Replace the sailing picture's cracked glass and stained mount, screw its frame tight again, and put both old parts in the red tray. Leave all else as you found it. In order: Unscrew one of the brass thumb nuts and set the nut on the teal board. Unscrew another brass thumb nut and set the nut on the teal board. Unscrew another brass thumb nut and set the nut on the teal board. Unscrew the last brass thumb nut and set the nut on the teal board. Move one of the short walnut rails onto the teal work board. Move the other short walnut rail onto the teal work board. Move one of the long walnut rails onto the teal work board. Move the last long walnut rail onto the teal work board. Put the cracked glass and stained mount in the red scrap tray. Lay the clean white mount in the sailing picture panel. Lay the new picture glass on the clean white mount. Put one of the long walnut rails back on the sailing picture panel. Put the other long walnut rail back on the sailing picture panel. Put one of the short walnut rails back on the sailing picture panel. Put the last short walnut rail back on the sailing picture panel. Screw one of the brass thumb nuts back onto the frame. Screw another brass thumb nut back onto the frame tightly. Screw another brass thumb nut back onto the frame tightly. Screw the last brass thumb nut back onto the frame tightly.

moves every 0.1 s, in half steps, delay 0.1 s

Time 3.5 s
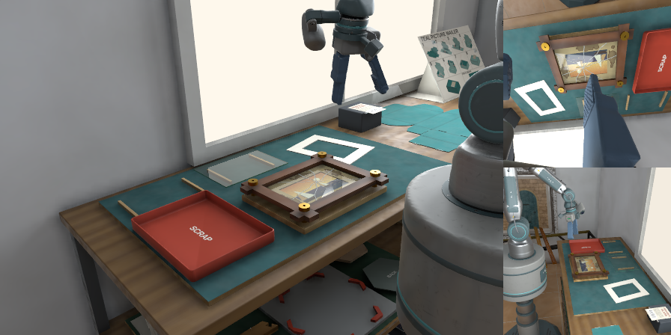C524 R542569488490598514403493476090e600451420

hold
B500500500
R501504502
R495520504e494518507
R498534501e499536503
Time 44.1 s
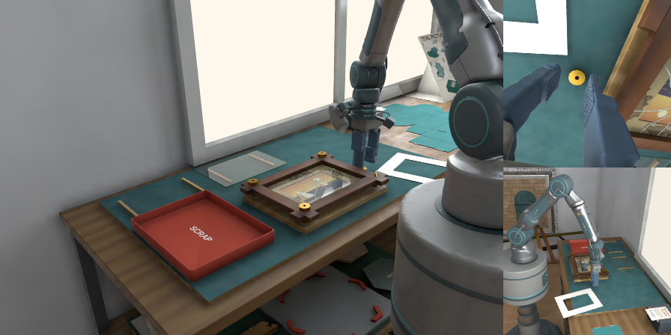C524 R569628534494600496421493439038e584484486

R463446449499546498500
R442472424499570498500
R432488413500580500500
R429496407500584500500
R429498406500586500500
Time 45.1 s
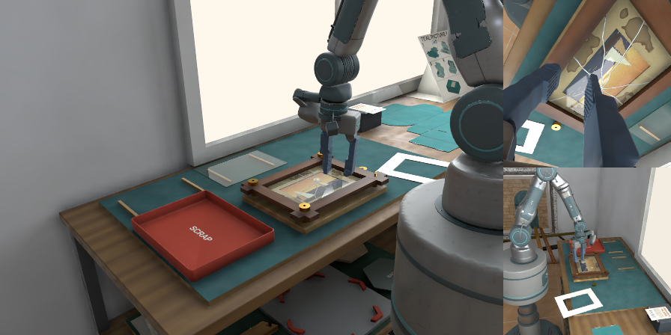C524 R539616495496600505417494556038e571469456

R436500413498580501500
R438498416498576501500
R450498431498562501500
R464500448498546501500
R481500474499524503500
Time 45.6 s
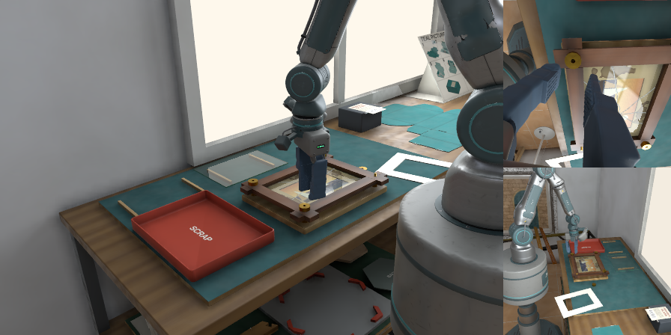C524 R523616473499600507472493596038e562469445

hold
hold
hold
R502498499500500500500
R502498499500500500496
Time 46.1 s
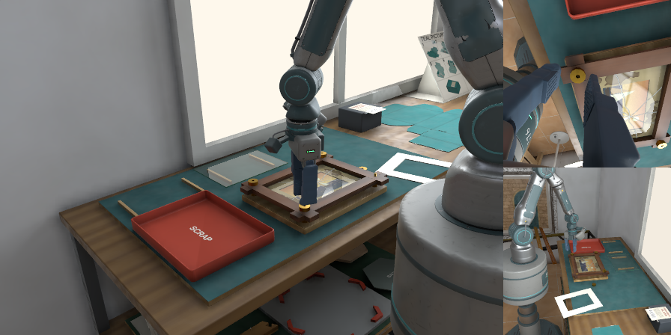C524 R521616470499600506482494598038e560469443

R502508499500486500500
R502524499500462500500
R500534500500460500500
R502534499500480500497
R504522498
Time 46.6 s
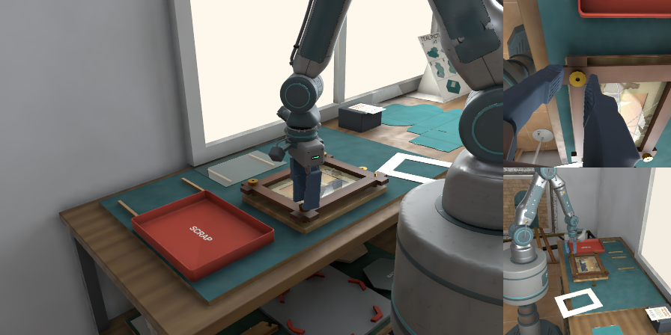C524 R520621470498600506463494593034e556472446

R505508496500500500497
hold
R503498496501500502489
hold
hold
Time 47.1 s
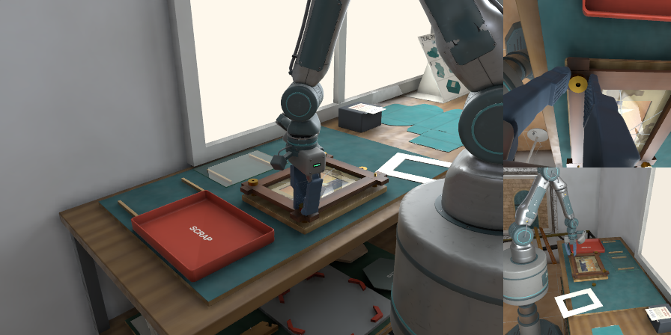C524 R521624469498600506461494592024e554473447

hold
R502498499499500498492
hold
hold
R498498496498456501500
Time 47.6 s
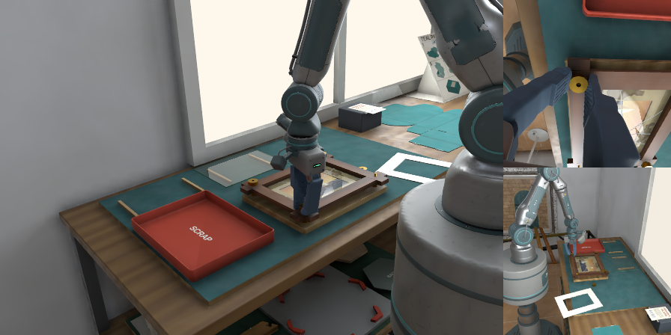C524 R521625469498600506462494592023e554473447

R495498494498410501500
R493498490500394500500
R495498489500392500500
R497498488498392501500
R498498487498394501500
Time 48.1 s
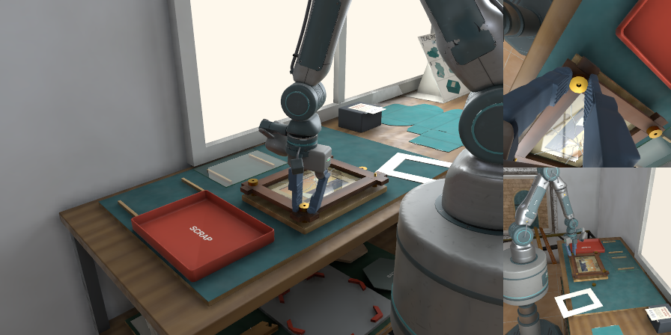C524 R519624468495600503410494543023e554473447

R500498487500392500500
R505498487500386500500
R507498486498382501500
R509498487498382501500
R511498490498382501500
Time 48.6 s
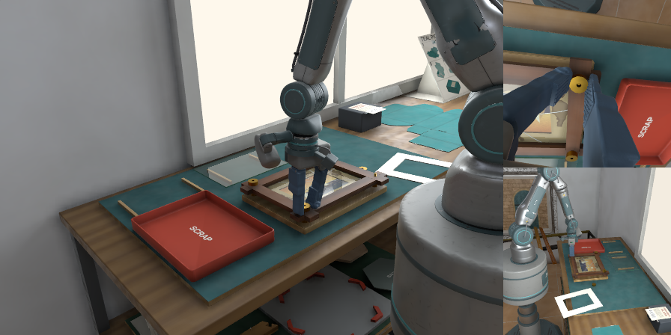C524 R519624465495600497417494444023e554473448

R512498492498382501500
R513498494498382501500
R514498498497382499500
R515498499499382498500
R514498502499382498500
